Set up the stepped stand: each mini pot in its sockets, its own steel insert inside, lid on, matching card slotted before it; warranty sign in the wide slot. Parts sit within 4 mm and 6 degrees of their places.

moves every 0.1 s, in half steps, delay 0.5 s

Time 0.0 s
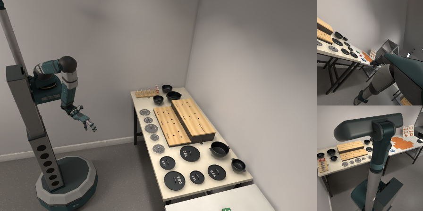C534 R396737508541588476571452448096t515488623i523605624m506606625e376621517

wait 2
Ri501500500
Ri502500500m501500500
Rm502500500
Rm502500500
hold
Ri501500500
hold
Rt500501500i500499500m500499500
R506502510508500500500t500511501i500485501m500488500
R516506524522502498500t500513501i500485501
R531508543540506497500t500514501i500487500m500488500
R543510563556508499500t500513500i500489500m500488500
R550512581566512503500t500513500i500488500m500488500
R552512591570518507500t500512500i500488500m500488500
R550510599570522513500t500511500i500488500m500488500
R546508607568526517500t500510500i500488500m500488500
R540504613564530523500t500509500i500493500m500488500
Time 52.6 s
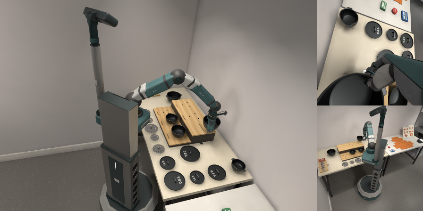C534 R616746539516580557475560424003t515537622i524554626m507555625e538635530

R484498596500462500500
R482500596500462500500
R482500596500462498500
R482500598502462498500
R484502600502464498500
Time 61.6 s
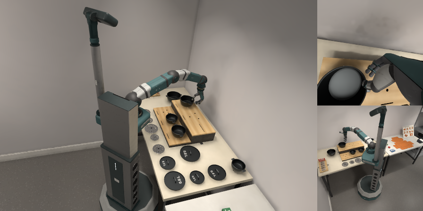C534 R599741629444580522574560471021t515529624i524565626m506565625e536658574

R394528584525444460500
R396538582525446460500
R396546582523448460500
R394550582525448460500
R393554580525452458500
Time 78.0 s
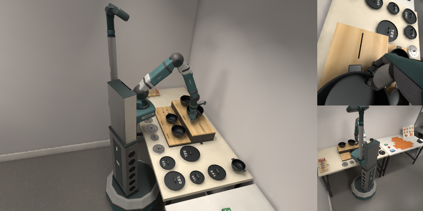C534 R592757580521579558477561425000t514538623i523552623m506553622e538623565

R498470500
R498476498t500508497m500489494
hold
R498494500502500498500
Rt501507498i498489495
hold
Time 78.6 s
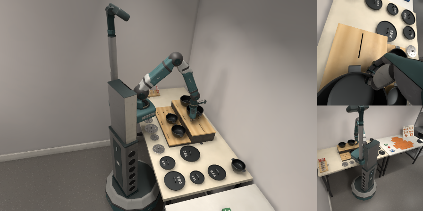C534 R592754580521579557477561424003t514540622i524557625m506558625e536621565

R498492502502504500500
R498492504502510500500
R498492504502512500500t503507498i497490496m498486493
R496490504502512502500
R496490504502512502500
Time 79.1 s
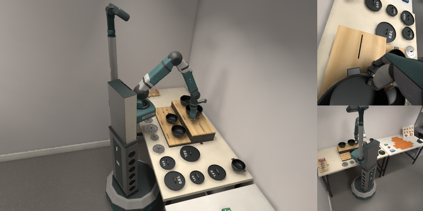C534 R592752580521579558477561424003t513540622i524556624m508559625e535620565

R496490504502514502500
R498492502502514502500
R498490502502514500500
R498490500504512500500
R498490500504510500500
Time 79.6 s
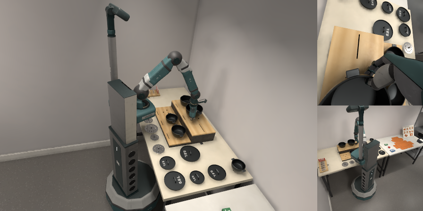C534 R592752581524580555469561427003t514539622i523555624m508559625e535620565

R498492500504506500500
hold
hold
hold
R500502492506502498500i498491496m497485492
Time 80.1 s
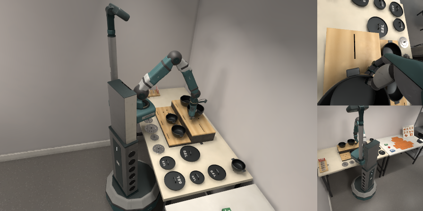C534 R592751581529580552459559431003t515539622i523556624m508559625e534620566

R500512490504504498500
R500516492
R500516496
R498512498
R496510496
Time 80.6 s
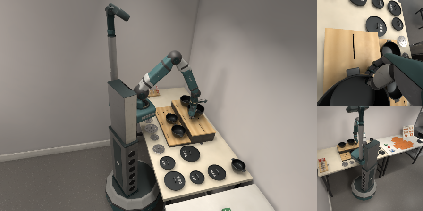C534 R592751582530581551457559431003t515539622i523555624m508559625e534620566

R498504496
hold
hold
R500500500500500500500t502506498i499494498m500490494
Rt501502499i500498499m500496498
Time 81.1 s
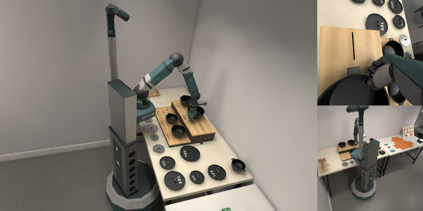C534 R592757581530581551456559432003t515539622i523555624m506558625e538623567

Rt500499500i500501500m500501500
Rt500497500i500503500m499504500
hold
R500496498i500502500m500502500
R498476494500502500500
R496454490t500499500i500502500m500501500
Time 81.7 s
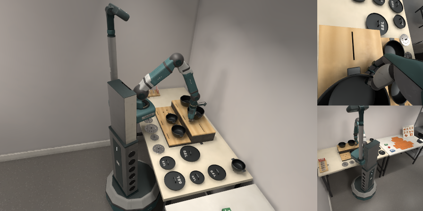C534 R592757580530581551456559432003t515539622i523555624m507558624e538623567

R494438488500502500500
R496430490500502500500m500502500
R504424500t500496501i500503501m500503501
R514424514t500496502i500504502
R533446529t501495502
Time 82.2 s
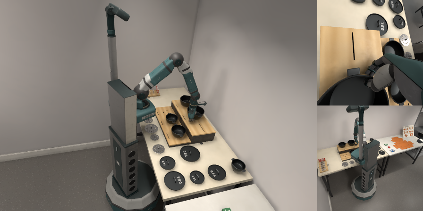C534 R592755580531581550456559432009t515535622i523558624m506561624e537622566

R547472541500498502500i501503501
R551500545
R547514541t500499500
R526512524
R508504508
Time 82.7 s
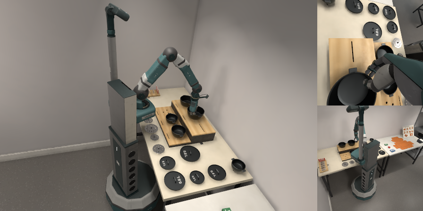C534 R592736580532580550455559433016t514532623i523562625m506564625e525613564

hold
hold
hold
hold
R500500500
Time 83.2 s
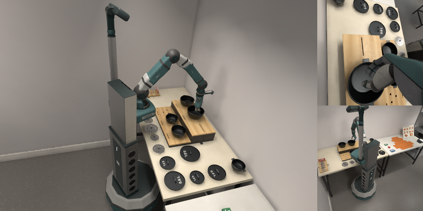C534 R603735589530581550455559432021t515529624i524565626m506565625e532618568

R500500502
hold
hold
hold
B496500499
B485500499
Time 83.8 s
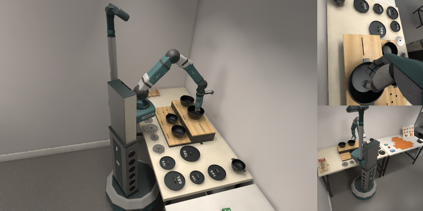C534 R603735589531581550455559433021t515529624i524565626m506565625e532618568

B469500500
R496496496 B456500502
B447500502
B444500502
B447500501
B456500501
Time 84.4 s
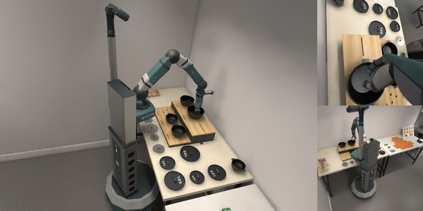C534 R602735588531581550455559433021t515529624i524565626m506565625e530618567

B469500500
B485500500
B499500494
B509500481
R502502500500500500500 B516499464
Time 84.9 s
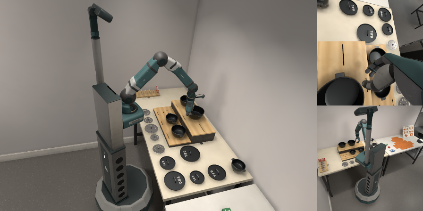C534 R580735572531581550455559433021t515529624i524565626m506565625e508618551

B522499450
R502500496 B527498440
B531498433
B533497428
B534497427
